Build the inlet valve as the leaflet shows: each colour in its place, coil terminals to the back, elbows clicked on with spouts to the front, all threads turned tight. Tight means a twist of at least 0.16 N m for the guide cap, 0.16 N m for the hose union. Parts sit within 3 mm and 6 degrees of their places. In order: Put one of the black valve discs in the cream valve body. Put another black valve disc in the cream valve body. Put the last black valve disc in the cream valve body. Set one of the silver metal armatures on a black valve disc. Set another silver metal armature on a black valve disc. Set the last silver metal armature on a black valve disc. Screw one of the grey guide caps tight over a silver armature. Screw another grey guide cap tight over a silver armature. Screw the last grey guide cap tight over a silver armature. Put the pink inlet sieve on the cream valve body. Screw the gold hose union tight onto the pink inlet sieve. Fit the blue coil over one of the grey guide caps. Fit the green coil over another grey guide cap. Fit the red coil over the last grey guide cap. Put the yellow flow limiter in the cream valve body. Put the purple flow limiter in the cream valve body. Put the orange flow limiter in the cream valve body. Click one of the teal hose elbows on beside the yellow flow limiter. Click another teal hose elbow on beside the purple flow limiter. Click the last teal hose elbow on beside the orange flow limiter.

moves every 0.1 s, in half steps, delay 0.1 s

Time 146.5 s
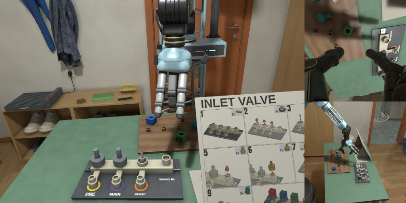C526 R520574403499600494478494403050t500462676i530625657m500535678r470623659e539426488

R588512561502476499500
R589514560502476499500
R588514558500476500500
R588518558500474500500
R588520558500474500500
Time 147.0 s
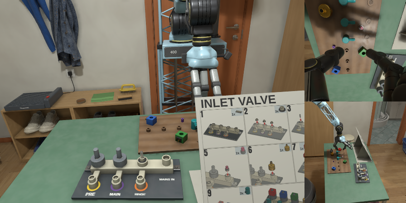C526 R544577419500600494501494400050t500462676i530625657m500535678r470625657e547419496

R588522558502474499500
R587524557502472499500
R584526556499470498500
R581528556499468498500
R575528551500464500500
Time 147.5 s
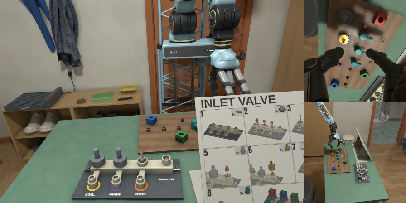C526 R568584434502600494528493404050t500462676i530625657m500535678r470625657e555417500

R562526541502466499500
R546524530500470497500
R529518521499478498500
R512510509500488500500
hold
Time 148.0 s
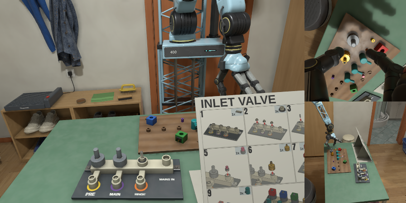C526 R581590443503600494552493415050t500462676i530625657m500535678r470625657e560418499

hold
hold
R498510501t500503500m500496500
R497524500t500507500m500493500
R497532500t500510500m500490500
